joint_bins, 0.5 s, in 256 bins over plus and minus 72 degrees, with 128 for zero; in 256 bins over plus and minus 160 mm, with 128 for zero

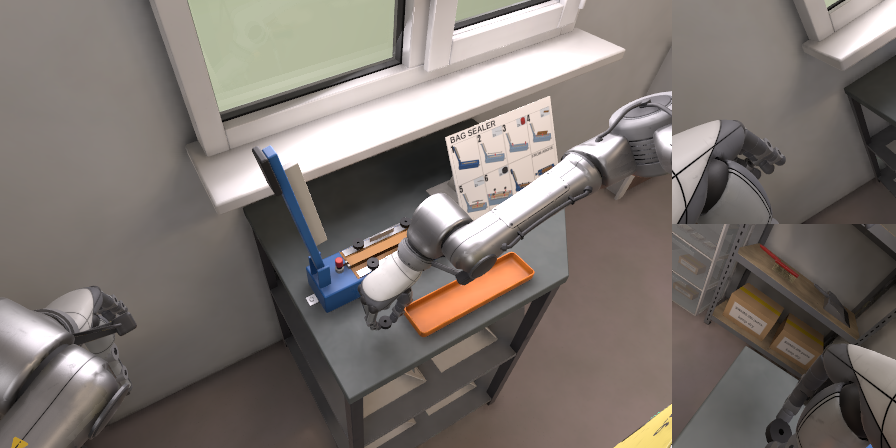R joints 56 46 -88 116 55 -37 5, 488 -30 771, -1 -1 -100, 12 99 -1, 9, tips 16 33 134, 16 68 135, 7 48 68, -11 47 60. L joints 23 81 -33 130 51 -60 58, 562 366 971, -1 -9 -100, -100 6 0, 104, tips 9 10 133, 25 -112 135, 6 -113 135, -11 -113 131. Torso joints 731. Base. Camera 152 238 1506, 60 -32 -73, -52 -85 -5

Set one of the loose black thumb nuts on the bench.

115 116 132 126 103 118 146 0 127 129 128 128 128 128 128 128 128 128 128 128 128 128 128 128 128 128 128 255 128 128 128 128 128 128 128 128 128 128 128 128 128 128 128 128
